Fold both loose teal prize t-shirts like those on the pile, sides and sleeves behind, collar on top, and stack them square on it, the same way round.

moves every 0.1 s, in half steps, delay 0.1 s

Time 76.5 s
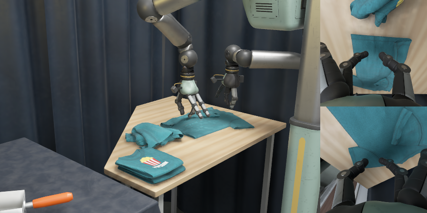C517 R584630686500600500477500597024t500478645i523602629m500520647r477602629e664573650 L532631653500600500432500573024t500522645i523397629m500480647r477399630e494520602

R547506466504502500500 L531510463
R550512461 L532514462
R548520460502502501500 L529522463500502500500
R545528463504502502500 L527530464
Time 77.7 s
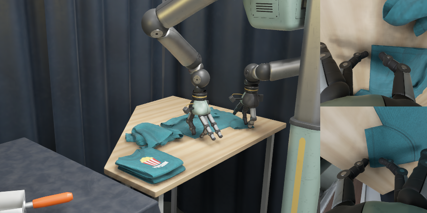C517 R602649669499600505480495598024t500479645i523602629m500520647r477602629e672565620 L544649639500600500432500574024t500521644i523397629m500480647r477399630e499533597

hold
Lt500501501
Rt500501500m500498500 Lt500500501m500502500
R501504503t500504500m500495500 L501504498t500497501m500505500
R500504504 L500504500m500505500
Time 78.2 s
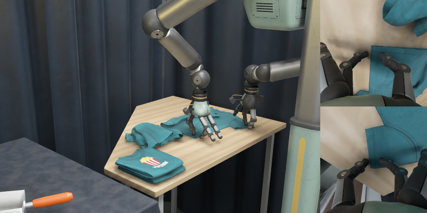C517 R602649669499600505480495598023t500479645i523602629m500520647r477602629e671566620 L544649639500600501433499574023t500521644i523397629m500481647r477399630e499533597

R499504508m500495500 L499504502t500497501m500505500
R499504508t500504500m500495500 L499504502t500496501m500505500
R500504509504500500500t500504500m500495500 L499504502t500496501m500505500
R500504509m500495500 L499504502496500498500t500497501m500506500
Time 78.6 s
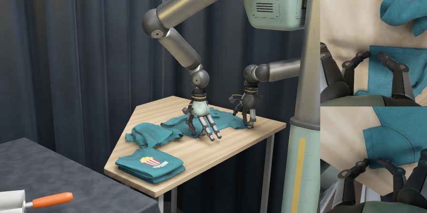C517 R602649670499600505480495598014t500482645i523602629m500514647r477602629e671566621 L543649640500600501433499574012t500516644i523397629m500487647r477399630e499533598

R500504509506500501500t500504500m500495500 L499504502495500496500t500496501m500506500
R501504507508500501500t500504500m500495500 L499506502493500495500t500496501m500506500
R503504503510500502500m500495500 L500506500493500495500t500496501m500506500
R503504503510500502500t500504501m500495500 L502506496493502495500t500502501m500506500
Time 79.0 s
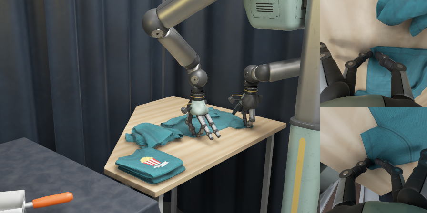C517 R602649671498600509480491597006t500485644i523602629m500508647r477602629e673566622 L542649641501600498433502574001t500511644i523397629m500492647r477399630e499532599

R502504501m500495500 L502506494493500495500m500507499
R501506503506500501500t500503501m500495500 L504506495495500496500t500495498i500501501m500511495r500499499
Rt500504500m500495499 Lt500484493i500503503m500525485r500502501
Rt500504500m500495499 Lt500474486i500506505m500537472r500505504
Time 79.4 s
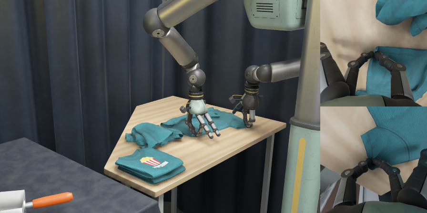C517 R602649671498599513480487597000t500488645i523602629m500504647r477602629e674566623 L542649641504600495433506574000t500512644i523397629m500495648r477399631e499532599

R503506503t500505500 Lt500473485i500508506m500540469r500507505
Rm500498499 Li500507505r500505504
Rt500505498i500500501m500490495 Li500506505r500503502
Rt500515492i500497503m500474485r500496503 Li500507504r500501501
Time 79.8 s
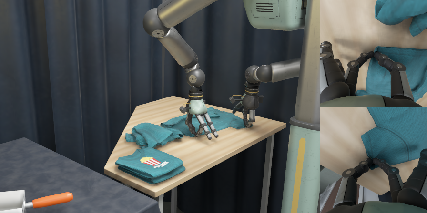C517 R602648671497599513479486597000t500489645i523602629m500505648r477602629e674566623 L542649641504600495433506574000t500511644i523406636m500495648r477409639e499532599

Rt500524486i500494505m500462473r500494505 Li500507504r500501501
Rt500527484i500494505m500459468r500494505 Li500504503r500502502
R501498503500498500500t500525485i500494505m500462470r500494505 L502502496r500502501
R499486506498496499500i500494505r500494505 L501496498500500500500
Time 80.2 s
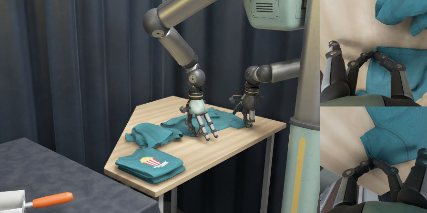C517 R602649672498599514479486597000t500492644i523597634m500501646r477597634e674566623 L542649641504600495433506574000t500511644i523414642m500495648r477411640e499532599

R498474510498494499500i500493505r500493505 L497486501502500501500r500501501
R498466510497492501500i500493505r500493504 L496478505r500503502e492482503
R500466509496490500500i500493504r500496503 L496478505503500503500
R501472507496492498500i500494504r500495503 L499480502r500501500
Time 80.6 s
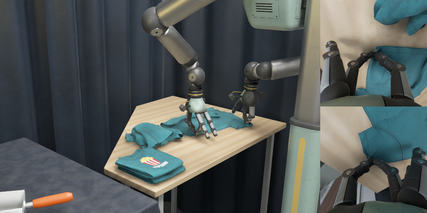C517 R601643674497599511474488596000t500492644i523590639m500502647r477588640e677566628 L541645642503600496433505574000t500511644i523411640m500495648r477413641e498529600

R499482506i500495503r500494503 L497486501
R499492502500498500500i500495502r500498501 Lr500501500
Ri500498501m500464470r500498501 Lr500503502
R501498498i500498501m500464471r500497502 Lr500505502
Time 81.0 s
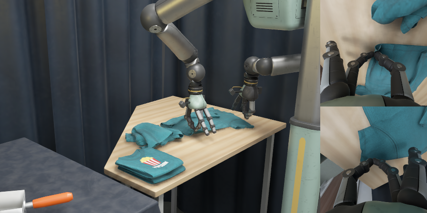C517 R601640675497599510471489595000t500492644i523583643m500502647r477584642e678566632 L541643642502600497433504574000t500511644i523411640m500495648r477415642e497529600

Rt500522487i500495502m500467474r500495503 Lr500504502
R501500498t500517489i500497501m500473479r500499500 Lr500502501
R501502498498502499500t500501496i500509495m500494492r500509494 Lr500503501
R501502498498504499500t500485501i500517489m500517500r500519487
